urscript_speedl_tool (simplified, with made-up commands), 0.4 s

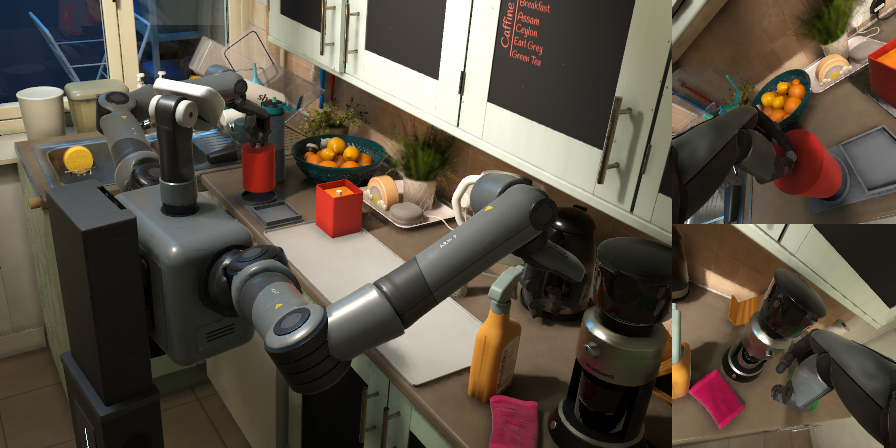R 352 611 938, 0 100 0, 100 0 4, 8, tips 17 29 123, 25 63 125, 6 44 75, -13 41 66. L -199 731 1954, 0 100 0, -77 0 -64, 1, tips 15 -35 123, 24 -58 124, 6 -45 63, -14 -43 57. Base. Camera 1826, 2 45 89, 100 -4 0

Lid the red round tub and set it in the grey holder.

right: speedl(in_tool([0.000, 0.000, 0.000, 0.00, 0.00, 0.00]), a=5)
right: rq_move(235)
right: set_thumb([0.000, 0.000, 0.000])
right: set_index([0.000, 0.000, 0.000])
right: set_middle([0.000, 0.000, 0.000])
right: set_ring([0.000, 0.000, 0.000])
left: speedl(in_tool([-0.001, 0.003, 0.010, 0.00, 0.00, 0.00]), a=5)
left: rq_move(255)
left: set_thumb([0.000, 0.000, 0.000])
left: set_index([0.000, 0.000, 0.000])
left: set_middle([0.000, 0.000, 0.000])
left: set_ring([0.000, 0.000, 0.000])
set_base([0.000, 0.000, 0.000])
